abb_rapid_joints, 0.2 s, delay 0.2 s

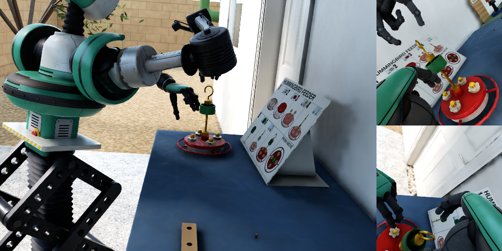R joints 145 72 -111 127 87 -73 48, 459 -211 266, 3 0 -100, 99 15 3, 61, tips 15 9 124, 23 85 125, 6 85 126, -10 40 66, -21 39 59. L joints 64 29 -61 97 105 -47 -47, 470 -103 114, 0 -52 -85, -1 85 -52, 90, tips 15 6 124, 23 -99 126, 6 -100 125, -10 -40 66, -21 -39 59. Torso joints 216. Base. Camera -546 -1076 463, 70 66 -27, 70 -71 7
T_ROB_R: MoveAbsJ [144.9,71.7,-111.0,126.9,86.5,-73.0,47.7], vmax, fine, tool0;
T_ROB_R: g_MoveTo 61.2;
T_ROB_R: Set_thumb [15.4,8.5,124.3];
T_ROB_R: Set_index [23.4,84.6,125.3];
T_ROB_R: Set_middle [6.3,84.8,125.5];
T_ROB_R: Set_ring [-9.7,40.0,66.3];
T_ROB_R: Set_little [-21.4,38.9,59.4];
T_ROB_L: MoveAbsJ [64.1,29.4,-60.7,96.6,105.5,-47.3,-47.2], vmax, fine, tool0;
T_ROB_L: g_MoveTo 90.3;
T_ROB_L: Set_thumb [14.8,5.7,124.4];
T_ROB_L: Set_index [23.4,-99.4,125.7];
T_ROB_L: Set_middle [6.4,-99.6,125.2];
T_ROB_L: Set_ring [-9.7,-40.4,66.1];
T_ROB_L: Set_little [-21.3,-38.7,59.3];
Set_torso [215.8];
Set_base [0.0,0.0,0.0];

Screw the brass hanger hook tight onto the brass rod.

T_ROB_R: MoveAbsJ [144.9,71.7,-111.0,127.0,86.5,-73.0,47.8], vmax, fine, tool0;
T_ROB_R: Set_thumb [15.5,8.3,124.2];
T_ROB_R: Set_index [23.4,85.2,125.2];
T_ROB_R: Set_middle [6.3,85.0,125.6];
T_ROB_R: Set_ring [-9.8,39.7,65.9];
T_ROB_R: Set_little [-21.1,38.9,59.1];
T_ROB_L: MoveAbsJ [65.7,16.5,-61.3,78.6,109.7,-56.5,-61.3], vmax, fine, tool0;
T_ROB_L: g_MoveTo 90.2;
T_ROB_L: Set_thumb [14.3,4.9,124.4];
T_ROB_L: Set_index [23.6,-100.1,125.5];
T_ROB_L: Set_ring [-9.8,-40.5,65.7];
T_ROB_L: Set_little [-21.1,-38.7,59.2];
